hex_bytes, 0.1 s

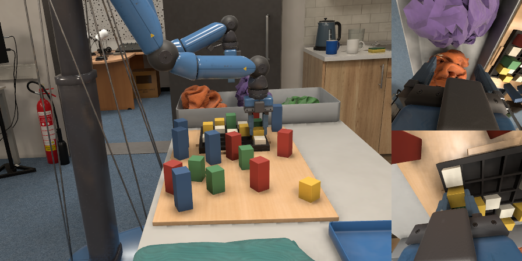R 194 419 1215, 0 100 0, -100 0 4, 37. L 136 294 1586, 0 100 0, -4 0 -100, 94. Base. Camera 480, -2 32 95, 100 6 0

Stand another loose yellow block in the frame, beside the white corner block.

8008008008008008006AF800800800800800800000800800800
